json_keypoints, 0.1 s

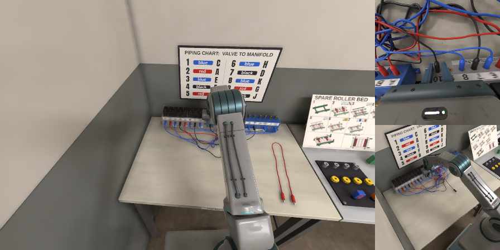R 739 -13 53, 22 -2 -98, 11 99 0, 21. Base. Camera 8 148 706, 75 -2 -66, -2 -100 0
{"arm": {"points": [712.7, -9.6, 170.3, 736.9, -33.0, 53.3, 741.3, 7.9, 53.2]}, "base": [0.0, 0.0, 0.000]}

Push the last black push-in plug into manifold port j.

{"arm": {"points": [707.9, -11.2, 193.4, 730.9, -34.7, 76.2, 735.7, 6.1, 76.1]}}
